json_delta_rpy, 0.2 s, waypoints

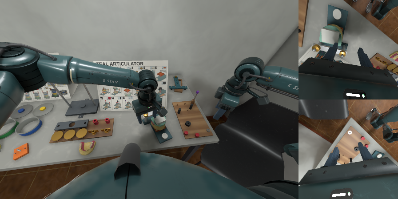R 362 -354 150, 0 1 -100, -78 63 1, 60. L 395 -42 113, 1 0 -100, -30 95 0, 62. Base. Head -8 46. Camera 109 -11 535, 69 -10 -72, -14 -99 0

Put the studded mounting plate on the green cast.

{"right": {"position": {"x": -0.1, "y": -0.1, "z": 0.0}}, "left": {"position": {"x": -3.0, "y": 56.9, "z": -4.0}, "rotation": {"roll": 0.1, "pitch": 0.5, "yaw": 1.5}}}
